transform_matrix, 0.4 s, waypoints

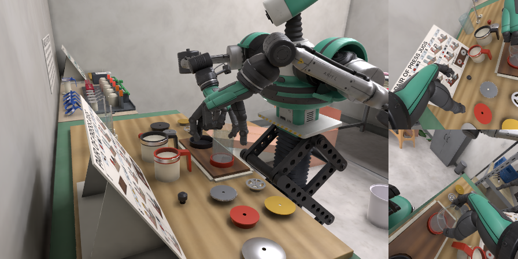R 382 114 149, -1 0 -100, -26 97 0, 59, tips 15 9 125, 24 83 125, 7 84 125, -10 43 56, -22 42 50. L 511 321 225, 0 0 -100, -76 65 0, 89, tips 15 5 124, 24 -99 125, 6 -99 125, -10 -40 66, -22 -39 60. Base. Camera 799 831 466, -38 -85 -36, -92 40 1
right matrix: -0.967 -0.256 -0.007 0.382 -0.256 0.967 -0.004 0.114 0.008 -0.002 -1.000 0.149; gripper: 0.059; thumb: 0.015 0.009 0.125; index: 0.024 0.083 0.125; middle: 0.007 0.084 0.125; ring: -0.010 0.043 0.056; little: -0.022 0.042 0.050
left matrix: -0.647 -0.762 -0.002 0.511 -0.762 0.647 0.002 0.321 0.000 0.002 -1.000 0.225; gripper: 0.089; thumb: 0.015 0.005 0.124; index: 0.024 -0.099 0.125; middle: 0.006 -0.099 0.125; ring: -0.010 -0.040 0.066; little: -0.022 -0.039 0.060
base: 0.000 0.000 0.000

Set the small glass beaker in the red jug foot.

right matrix: -0.967 -0.256 -0.009 0.382 -0.256 0.967 -0.005 0.114 0.010 -0.003 -1.000 0.127; gripper: 0.044; thumb: 0.018 0.054 0.113; index: 0.022 0.059 0.122; middle: 0.006 0.061 0.119; ring: -0.010 0.042 0.056; little: -0.021 0.041 0.051
left matrix: -0.648 -0.761 -0.002 0.512 -0.761 0.648 0.003 0.321 -0.001 0.003 -1.000 0.225; ring: -0.010 -0.041 0.066; little: -0.021 -0.039 0.059
